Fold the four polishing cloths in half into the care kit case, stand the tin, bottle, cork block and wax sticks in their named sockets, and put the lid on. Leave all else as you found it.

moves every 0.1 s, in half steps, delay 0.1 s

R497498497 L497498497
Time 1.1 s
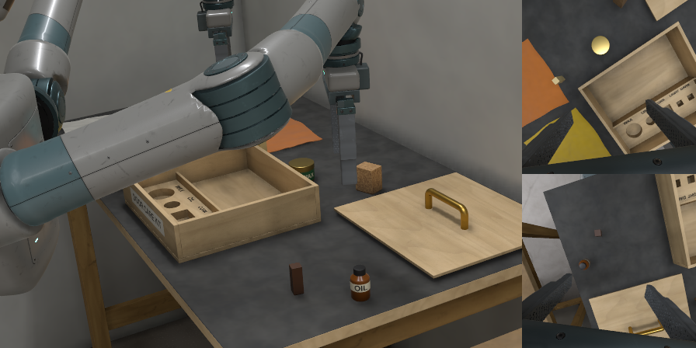C522 R519638577500600500499500600128e483582500 L468633683500600500501500400128e390561718

R499494497 L497492497
R499482497e501486504 L499480497e504482499
R498464499e501468504 L498462499e504464499
R496446499e501450504 L498446499e504448499
R497434497e500444506 L496434499e503442497
R497436497e501446504 L497436497e505444498
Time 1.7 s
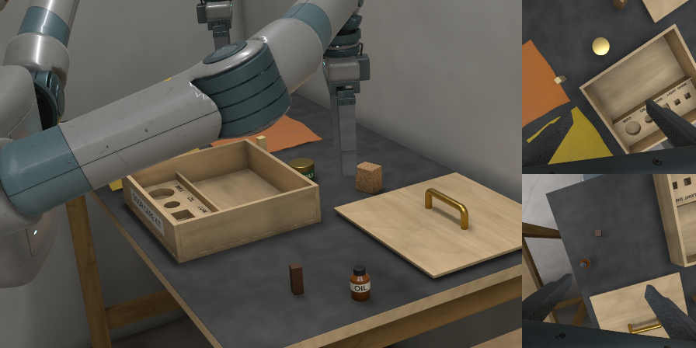C522 R519633577500600500499500600128e482577500 L468628683500600500501500400128e390556718

R499440497e501448504 L499440497e505444498
R497446497e501450504 L499446497e507446498
R499448497e501452504 L498448499e504448499
R496446499e501452504 L496446499e504448499
R496448499e503452503 L496448499e504448499
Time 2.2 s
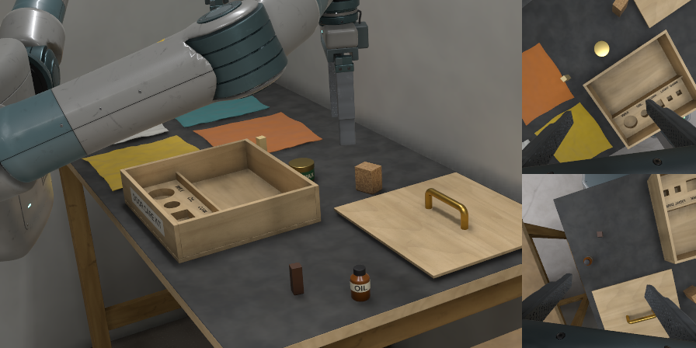C522 R519620577500600500499500600128e482565501 L468616683500600500501500400128e390545718

R496458499e504456501 L497458497e508452503
R497476497 L497476497
hold
hold
hold
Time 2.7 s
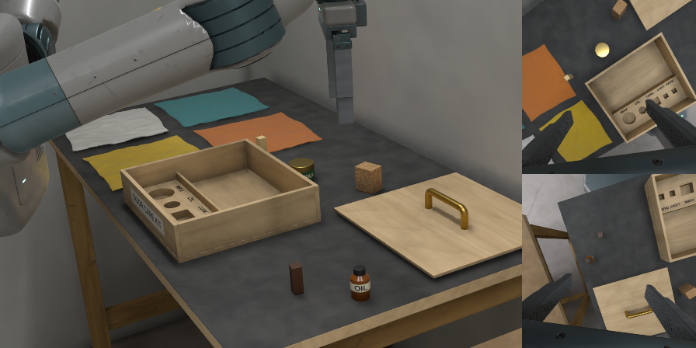C522 R519613577500600500499500600128e483557500 L468609683500600500501500400128e390536718

hold
hold
hold
hold
L498498499
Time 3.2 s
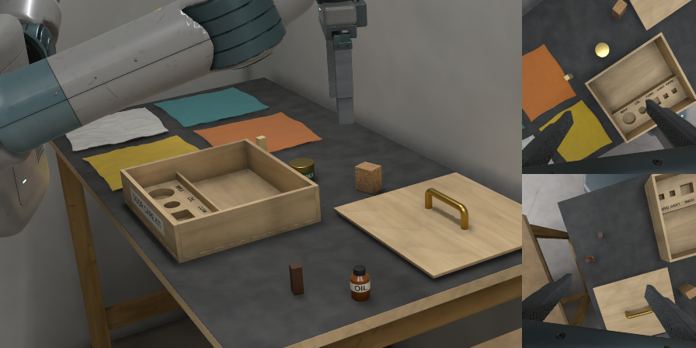C522 R519613577500600500499500600128e483557500 L468608683500600500501500400128e390536718

L496500501498500499500
L493500502496500499500
L492502504494500498500e491510507
L490504503494500498500e491512507
L490506503492500497500e486514510
L488508504492500497500e483522513
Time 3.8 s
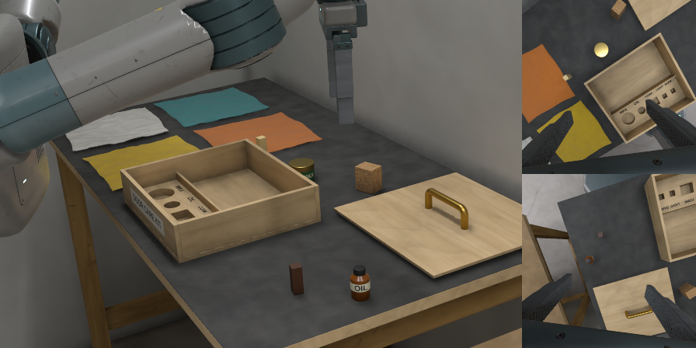C522 R519613577500600500499500600128e483557500 L467609684501600497501497400128e388538720

L490510505491500495500e480526514
L488514504489500496500e479532518
L489516502487500495500e478536520
L487518500485500495500e478540520
L491520497485502495500e480546520
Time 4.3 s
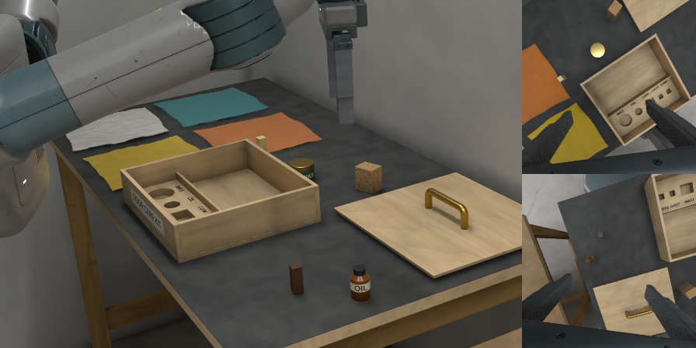C522 R519613577500600500499500600128e483557500 L465612685504599489501489401128e383545723

L492522493483504494500e482550521
L493524489483506494500e484556522
L495526485481506493500e486560522
L497528480482506491500
L499528474480508491500
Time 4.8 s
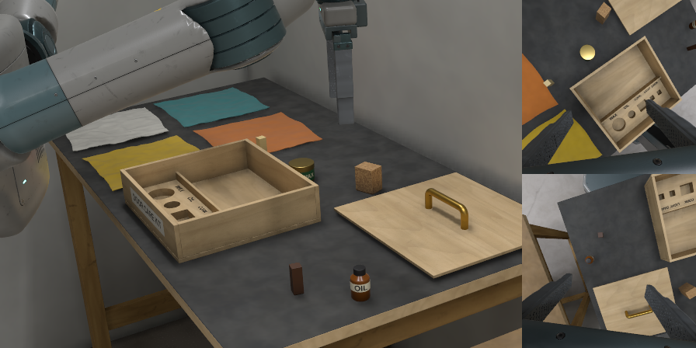C522 R519613577500600500499500600128e483557500 L464618684508597476498476403128e378556728

L503528467478510490500e500574519
L506528460478514490500e508578518
L510528453478516490500e515578516
L511526445478516490500e525582513
L514524437478518490500e532584511
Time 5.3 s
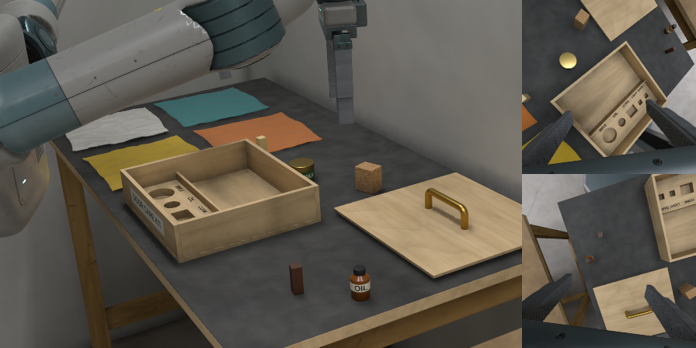C522 R519613577500600500499500600128e483557500 L465624677512591460488462408128e377571732

L517520429479520488500e539584510
L521516423479524488500
L521512416479526486500
L523508411479526486500e562568499
Re501500504 L521504406481528487500e566558494
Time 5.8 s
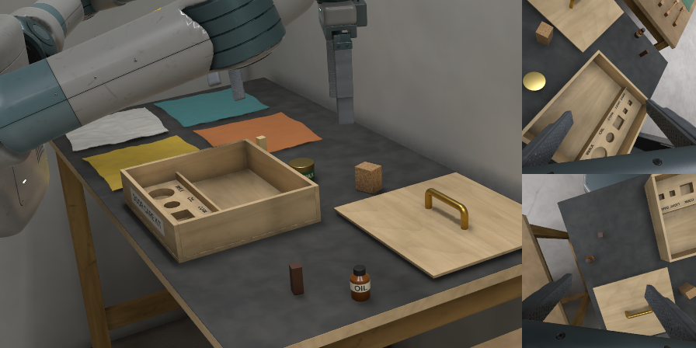C522 R519613577500600500499500600128e483557500 L470629663512582444470449419128e385588733

L520498401482530485500e574552490
L517494398484532486500e584544485
L516490391486534485500e592540480
L513490398490534486500e593526476
L508490401495534485500e589514477
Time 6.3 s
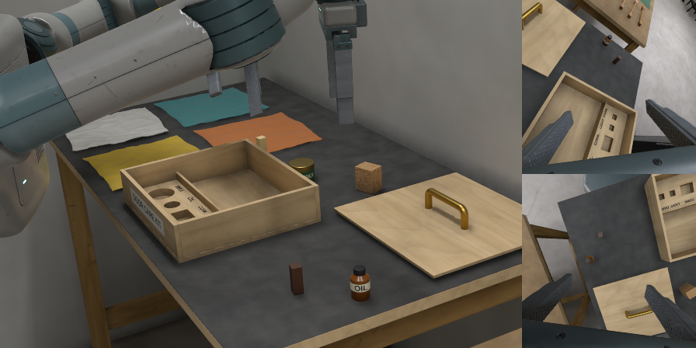C522 R519613577500600500499500600128e482557500 L475629642506573432448444435128e400598731

L504490406497536484500e590504473
L498490410501534485500e589494470
L495492418505536485500e588488468
L492496427509534486500e587478463
L491498435514534486500e584468462
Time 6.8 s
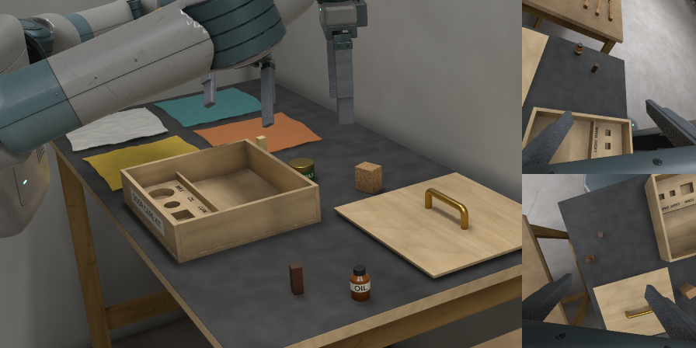C522 R519613577500600500499500600128e482556500 L476628622495572431427450453128e420599726

Re502502507 L490500445518532485500e580462461
L491500454521532484500e575454461
L490504462522532485500e568450458
L492502468522530485500e565442455
L494504475524528485500e558440457
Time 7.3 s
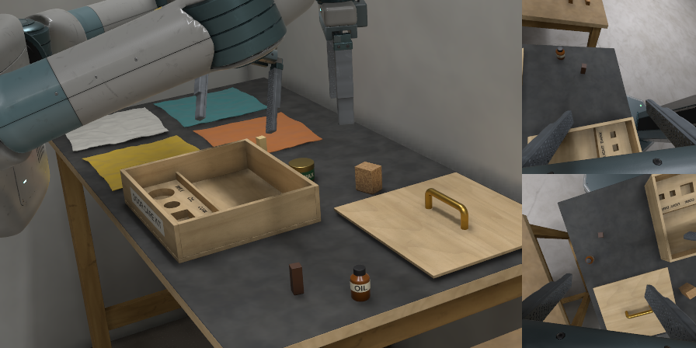C522 R519613577500600500499500600128e482556500 L475628611488582444413464467128e436590717

L496502482526526486500e551436459
L498502489526524486500e544436459
L498500493526522486500e541438457
L499498497526522486500e533434461
L502496501526520486500e529434461
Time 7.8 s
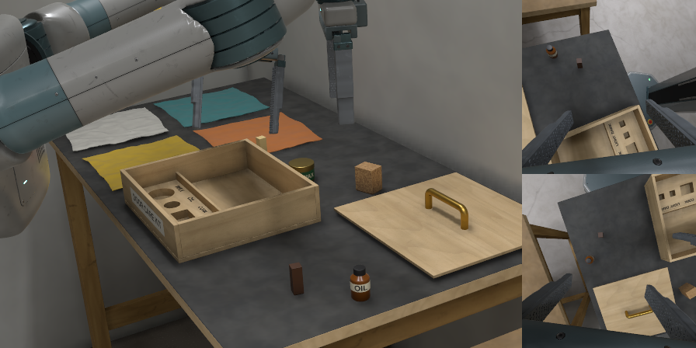C522 R519613577500600500499500600128e482556500 L474629607487592463404479480128e447577709

L502496505524518487500e522436461
L504496508524516487500
L505494510523514489500e517446466
L505492510521512488500e512446466
L505492510520510490500e509448469
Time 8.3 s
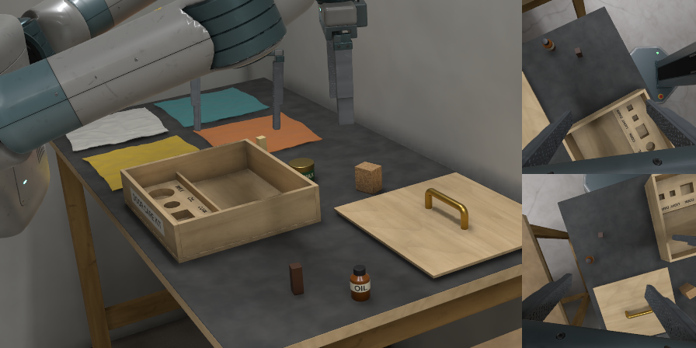C522 R519613577500600500499500600128e482556500 L475629609492598481401490491128e452564701

L505492510518508492500e508458473
L505492510515508493500e505460474
L505492510513506494500e504466478
L504492508513506494500e504472482
L502494507510504495500e503480484
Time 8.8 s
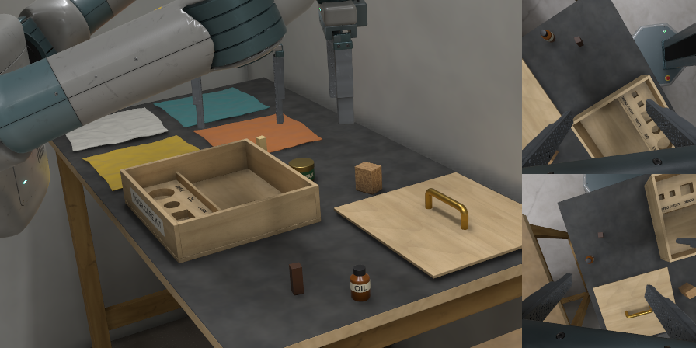C522 R519613577500600500499500600128e482556500 L477628611497600494400497496128e452553695

L501494504508504496500
L499496502505502498500
hold
hold
hold
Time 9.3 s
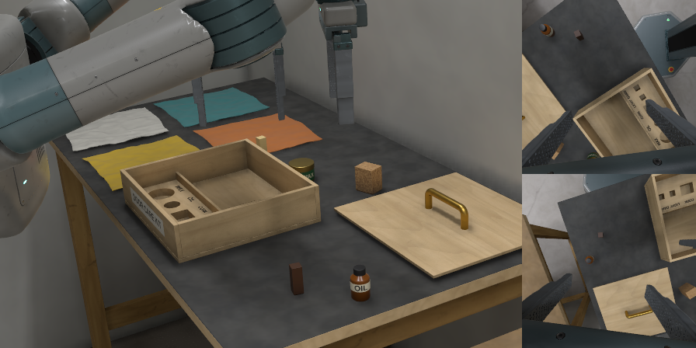C522 R519613577500600500499500600128e482556500 L477627613500600500400500499128e453550693

hold
L497496497
L495496496
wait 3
R492500497500506500495 L497498497500500500495
R485502495500514500490 L497498497500500500490
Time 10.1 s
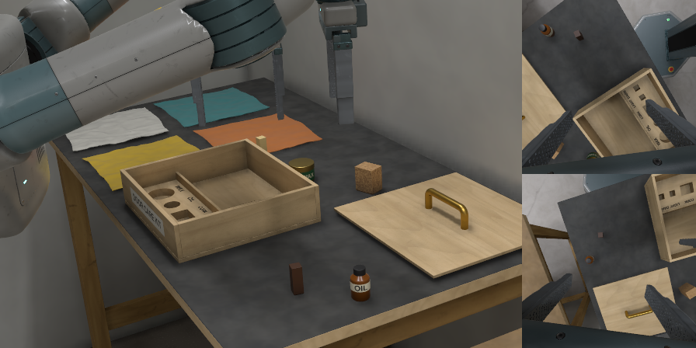C522 R519613577500600500499500600128e482556500 L477627613500600500400500499128e453550693

R479504493500520500500
R474504491500524500494 L499498497500500500494
R472506490500528500500
R467508490500532500495 L498498499500500500495
R466508488500534500500
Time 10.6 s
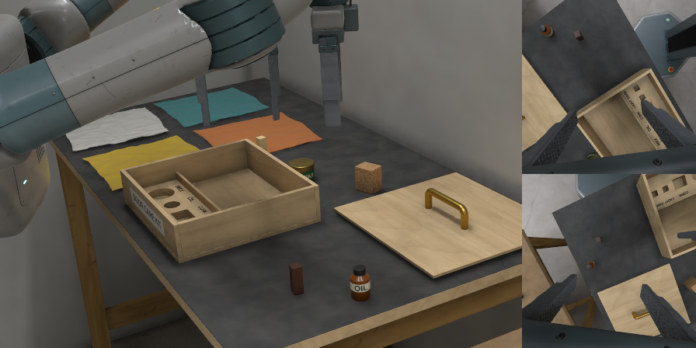C522 R515614576500600500513500599112e482556498 L477627612500600500400500499112e453550693

R464508489500536500495 L496498499500500500495
R462510488500538500500
R460512488500540500495 L497498497500500500495
R460512486502542501500
R458510487502542501495 L499498497500500500495
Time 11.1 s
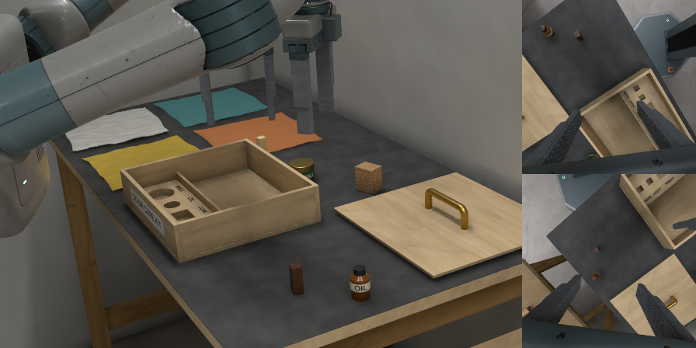C522 R508617574500600499540501592097e481554493 L477627613500600500400500499097e452550693

R456510486500544500500
R456510486500544500494 L499498497501500498494
R456512486500546500500
R456512486500544500495 L496498499501500498495
R456512486500544500500
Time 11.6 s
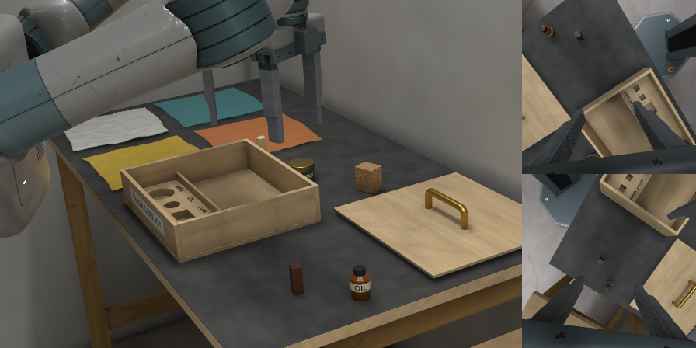C522 R499619571500600500567500574086e479552488 L477627612500600500400500499086e453550693

R456512486500544500495e491486484 L496498499502500501495
R458512487502544501500e490484486 L499498497
R458510487502544501495 L499498497500500500495
R460510488501542503500
R460510488499540502495 L496498499500500500495
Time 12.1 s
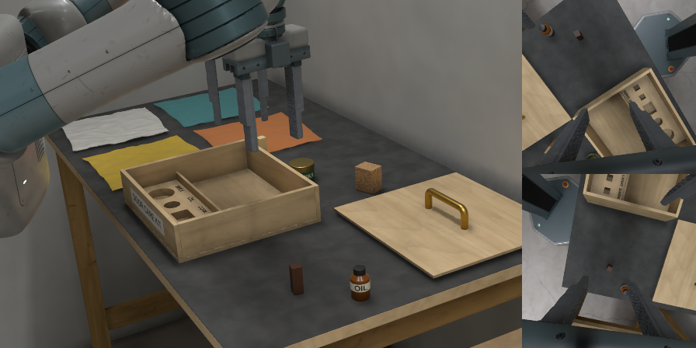C522 R491622569501600500588499548071e477549485 L477627612500600500400500499071e453550693

R464510489500538500500
R465510490500536500494 L498498499500500500494
R467508490500532500500
R469508491500530500495 L499498497500500500495
R472506490500528500500
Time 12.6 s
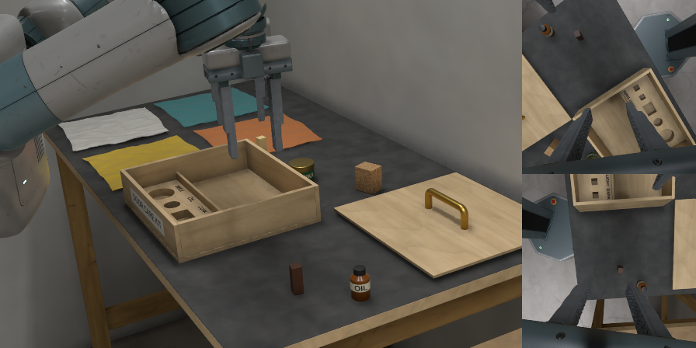C522 R483625567500600500598500521060e476546483 L477627613500600500400500499060e453550693

R476506491500524500495 L497498497500500500495
R477504492500520500500
R483502494500516500500
R489500496 L498498499
R492500497
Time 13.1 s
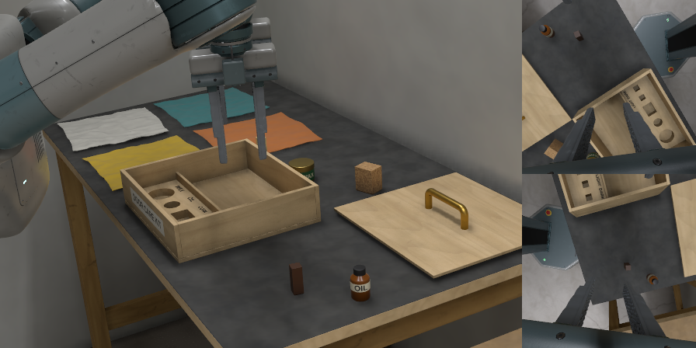C522 R478626565500600500600500504050e474544482 L477626612500600500400500499050e453550693

hold
hold
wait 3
R496496499
hold
hold
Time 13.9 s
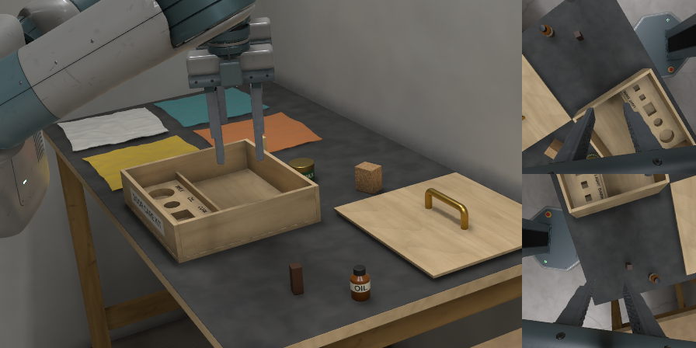C522 R478626565500600500600500502050e474544481 L477626612500600500400500499050e453550693

R497498497
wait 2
B500502501
B498509505
R498498499500502500500 B496518512
B493529518
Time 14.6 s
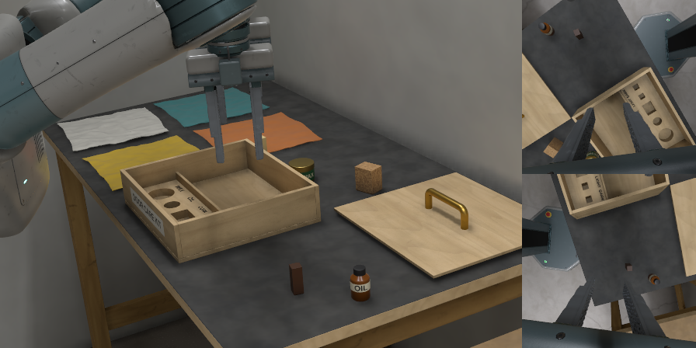C522 R477626567500600500600500503050e474544483 L477626614500600500400500498050e452550695

B490538524
B488547529
R495498507 B486554535
B485560538
B483564541
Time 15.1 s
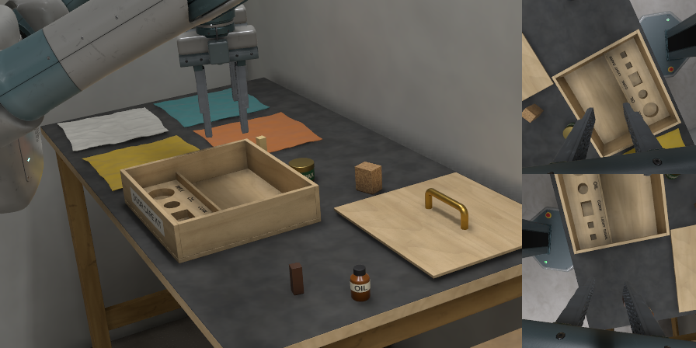C522 R470626601500600500599500512050e476544514 L464626649500600500401500488050e434550723

B482567543
B481569545
B481570545
B482569544
B483566543
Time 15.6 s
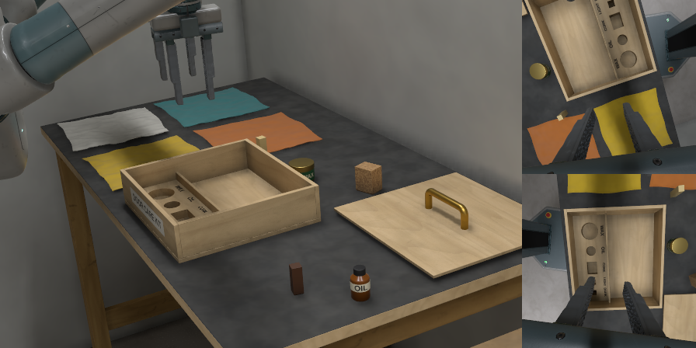C522 R452626653500600500596500527050e471544566 L439626698500600500404500472050e398550766

B484562540
B485557537
B487550532
B489542527
L500498494 B492533521
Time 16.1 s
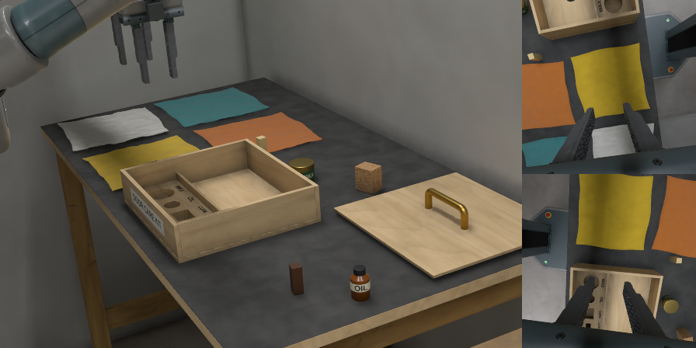C522 R430626693500600499592500540050e461544611 L412627737500600499408500460050e361550799

B494524516
B497514510
hold
hold
hold
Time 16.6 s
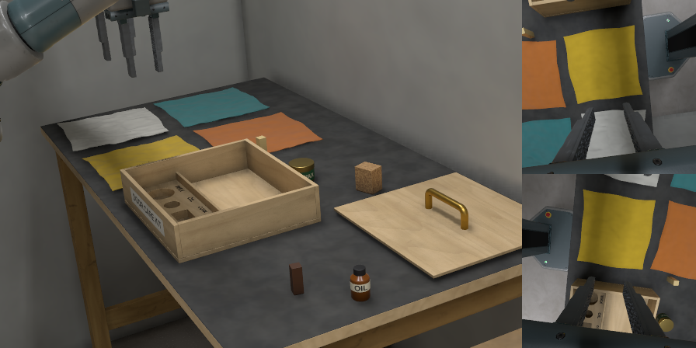C522 R423626704500600500590500543050e456544627 L403627747500600499410500456050e347550810

hold
hold
hold
hold
hold
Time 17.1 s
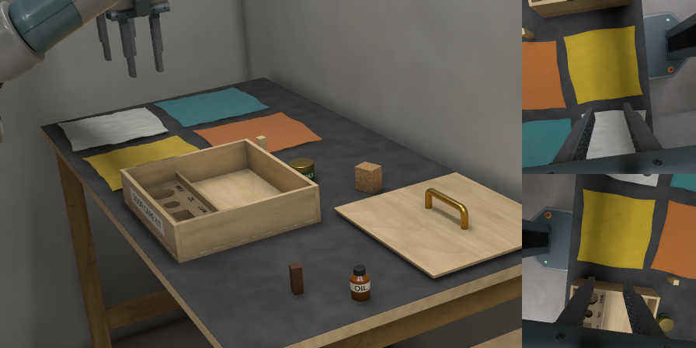C522 R423626704500600500590500543050e456544627 L403627747500600500410500456050e346550810

hold
R499514497 L499514497
R498530499 L498530499
R497550501 L497548501
R499560502500500500497 L499558502500500500497
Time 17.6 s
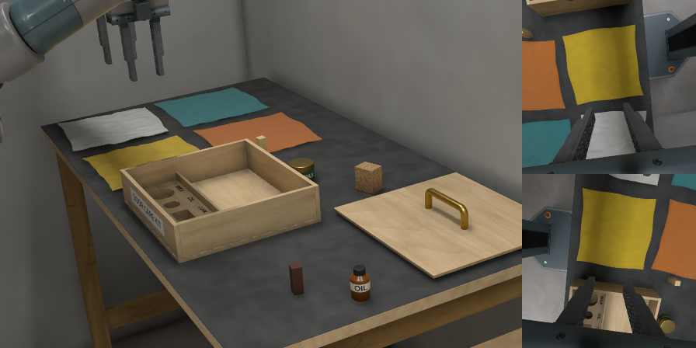C522 R423629704500600500590500543050e456545628 L403630747500600500410500456050e347551810

R501570503 L499568502
R499576502 L499576502e516540508
R499582502 L499582502e519542507
R499586502 L499586502
R501590504e513554524 L499588502
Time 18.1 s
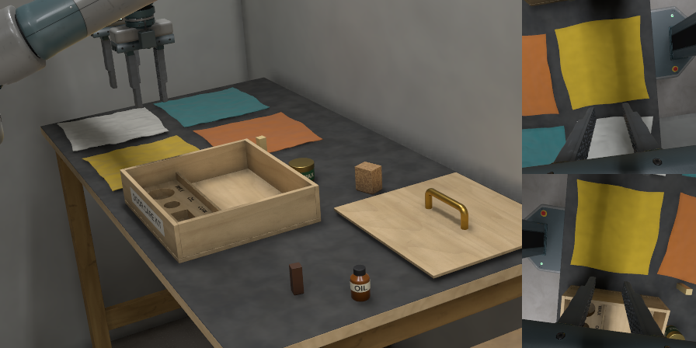C522 R424645705500600500590500543047e459554632 L403646748500600500410500456047e350559812

R501592504e513558524 L499590504
R501590504e511556523 L499590504
R501586504e509556522 L497586503
R501582503 L497582501
R499580502502500501497 L499578502501500498497
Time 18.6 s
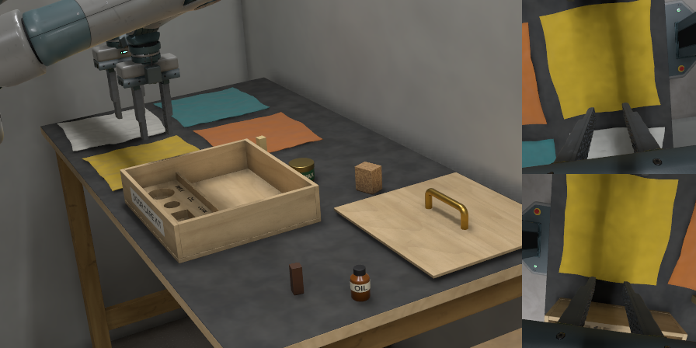C522 R424665707500600499590500543047e462566637 L403665749499600500410499456047e354570813

R499572502 L500570500
R499564502 L499562502
R499550502 L500550500
R500540500 L498540499e509522499
R500524500 L498524499
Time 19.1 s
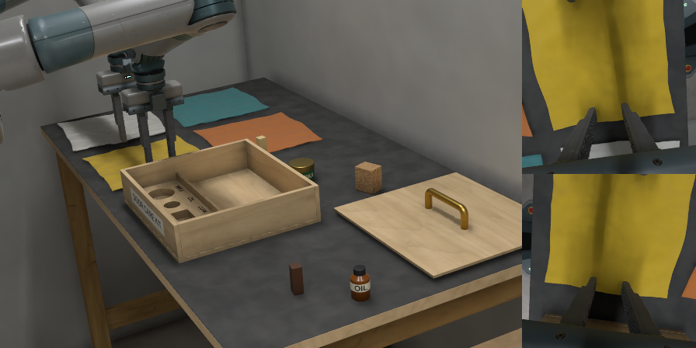C522 R424680708500600500590500543044e463577640 L403680750500600500410500456044e356580814

hold
hold
hold
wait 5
R499502497 L501502498
R499508497 L500506500
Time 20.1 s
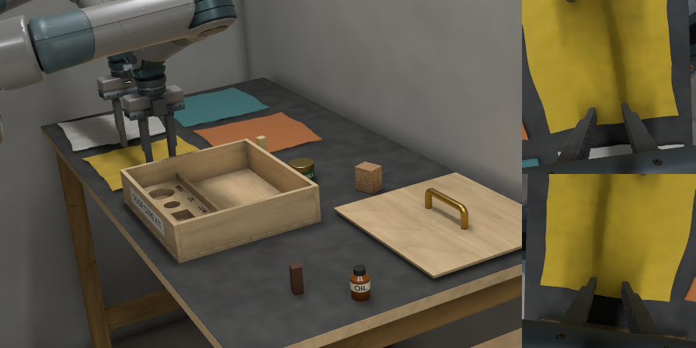C522 R424682708500600500590500543044e463579641 L403682750500600500410500456044e357582814

R499514497 L498514499
R499518497 L498518499
R496520499 L499520497
R496520499 L499518497
R496516499 L499516497
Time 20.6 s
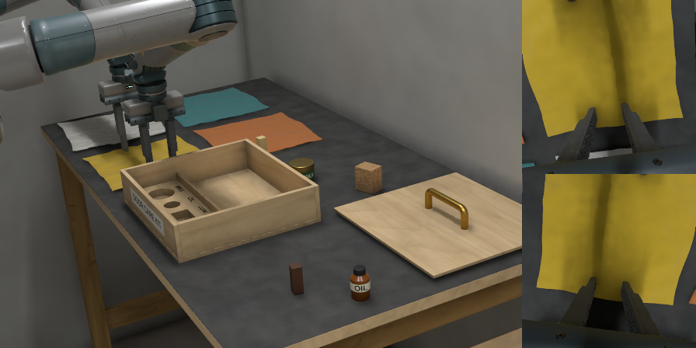C522 R424686708500600500590500543044e463581641 L403686750500600500410500456044e357584814

R499512497 L498512499
hold
L499502497
R499502497
hold
hold
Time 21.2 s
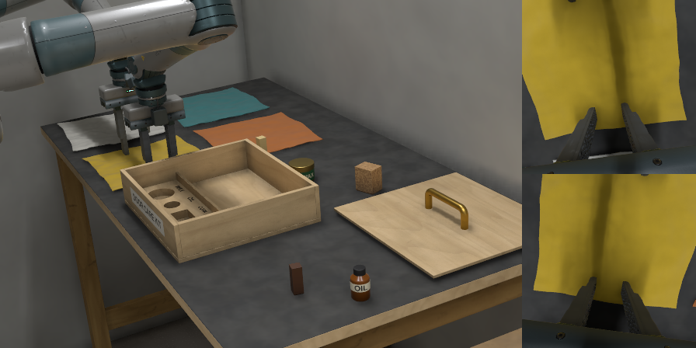C522 R424688708500600500590500543044e463583642 L403688751500600500410500456044e358586813

R499502497500500500493 L499500497500502500493
hold
hold
R499502497500500500504
hold
hold
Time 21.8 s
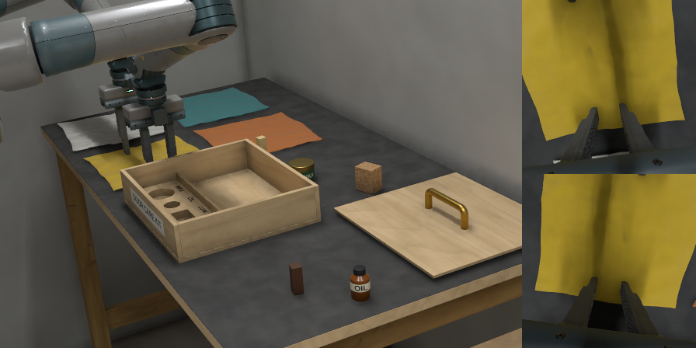C522 R424688708500600500590500543038e463583642 L403688750500600500410500457037e358586813

R499502497500500500504 L499500497500500500496
hold
R501502498500500500510
hold
R501502498500500500492 L499500497500500500494
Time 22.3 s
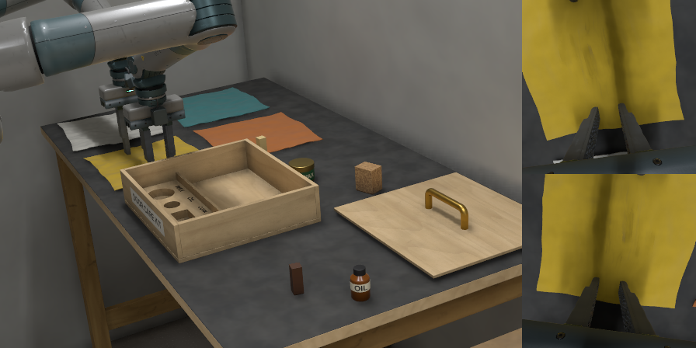C522 R424688708500600500590500543042e463583642 L403688750500600500410500457034e358585813

R499502497500500500490
R499502497500500500490
hold
R499502497500500500490 L499502497500500500495
R499502497500500500490
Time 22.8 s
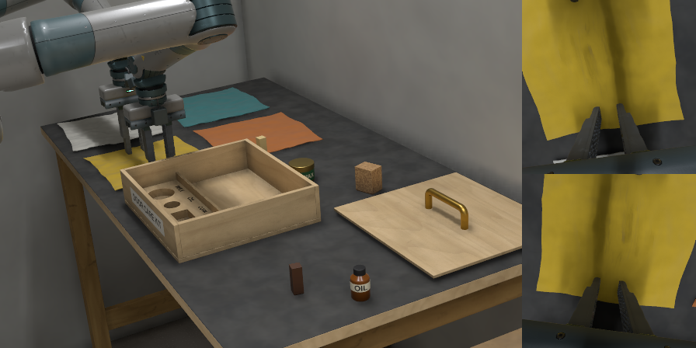C522 R424688708500600500590500543022e463583642 L403688750500600500410500457023e358585813

hold
hold
R499502497502500501497 L499500497500500500494
hold
hold
hold
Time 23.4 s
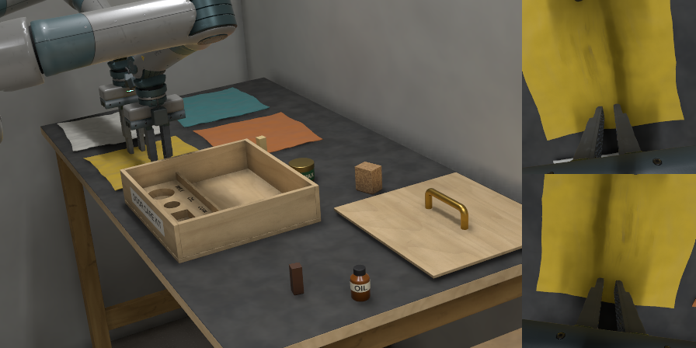C522 R424688708500600500590500543019e463583642 L403688750500600500410500457018e358585813

R499502497500500500493 L498500499500500500495
hold
R499502497500500500496 L499500497500500500496
hold
R499502497500500500497 L499500497500500500497
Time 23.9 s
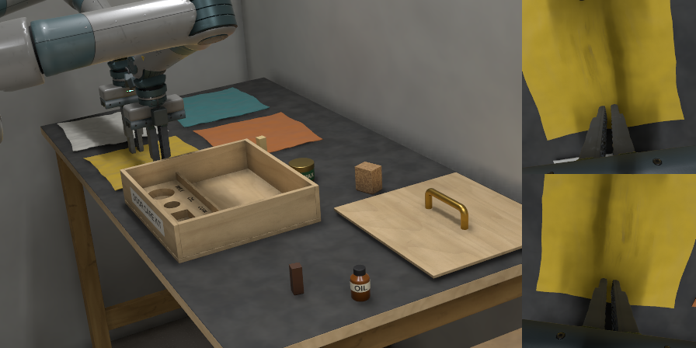C522 R424688708500600500590500544009e463583642 L403688750500600500410500457009e358586813

hold
R499502497500500500495 L499500497500500500495
hold
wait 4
R499496497 L499496497
R499492497 L499490497
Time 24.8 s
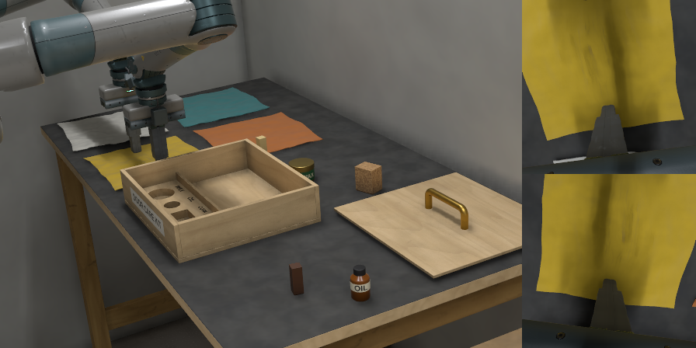C522 R424688708500600500590500544000e463583642 L403688750500600500410500457000e358586813

R499484497 L499484497
R499478497 L498478499
R499478497 L498478499
R499482497 L499480497
hold
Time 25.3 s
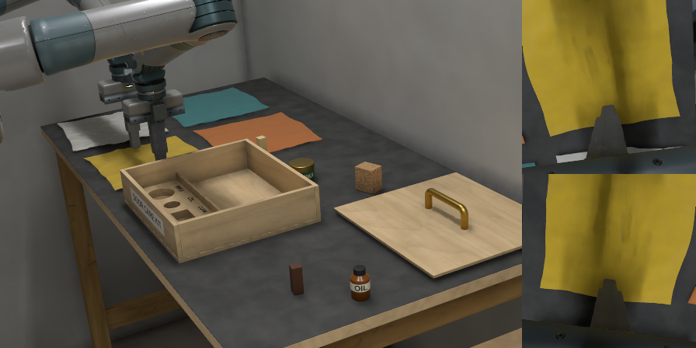C522 R424684708500600500590500544000e463581642 L403684751500600500410500457000e357584814

R499494497
hold
hold
R499500497500500500528 L499500497500500500528
R499502497500500500540 L499500497500500500540
R499504497500500500540 L499502497500500500540
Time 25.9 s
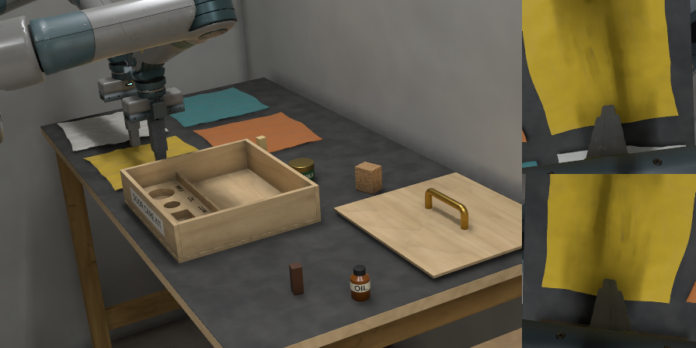C522 R424684708500600500590500544012e463580641 L403683750500600500410500457006e357583814

R499504497500500500540e499500504 L499504497500500500540
R499506497500500500532 L499506497500500500538
R499506497 L499506497
R498508499 L498506499
R498508499 L499508497
